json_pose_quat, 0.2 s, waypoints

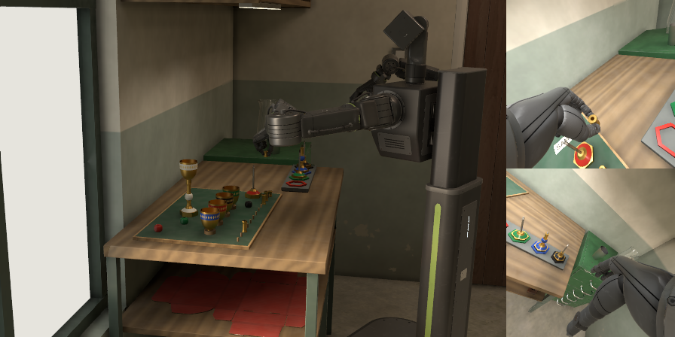R 441 -339 1030, 0 0 -100, 97 26 0, 81, tips 13 -10 103, 18 89 104, 3 90 105, -11 90 102, -24 88 86. L 494 208 916, 6 -33 -94, -98 -20 0, 2, tips 13 -31 104, 13 -53 105, 6 -38 53, -9 -35 47, -18 -35 43. Base. Camera -925 1950 1394, 63 -74 -23, -76 -65 1
{"right": {"position": [0.441, -0.339, 1.030], "rotation": [0.001, -0.609, -0.793, 0.000], "gripper": 0.081, "thumb": [0.013, -0.010, 0.103], "index": [0.018, 0.089, 0.104], "middle": [0.003, 0.090, 0.105], "ring": [-0.011, 0.090, 0.102], "little": [-0.024, 0.088, 0.086]}, "left": {"position": [0.494, 0.208, 0.916], "rotation": [0.111, 0.763, -0.623, 0.132], "gripper": 0.002, "thumb": [0.013, -0.031, 0.104], "index": [0.013, -0.053, 0.105], "middle": [0.006, -0.038, 0.053], "ring": [-0.009, -0.035, 0.047], "little": [-0.018, -0.035, 0.043]}, "base": [0.000, 0.000, 0.000]}

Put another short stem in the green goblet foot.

{"left": {"position": [0.511, 0.137, 0.916], "rotation": [0.121, 0.693, -0.700, 0.124], "gripper": 0.000, "thumb": [0.014, -0.040, 0.101], "index": [0.015, -0.043, 0.102], "ring": [-0.009, -0.036, 0.047]}}
